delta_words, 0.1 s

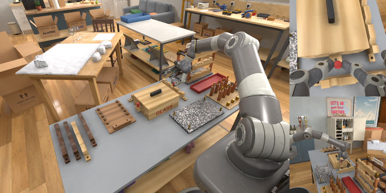R 199 641 981, -46 88 -15, -39 -4 92, 14, tips 0 -20 176, 30 100 174, 0 17 178, -30 101 173. Base. Camera 784, -2 62 79, 100 3 0

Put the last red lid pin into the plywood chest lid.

R right 1 down 4 away 1 tipaway 0 close 14t500504499i500500500m500493498r500500500 B500500500
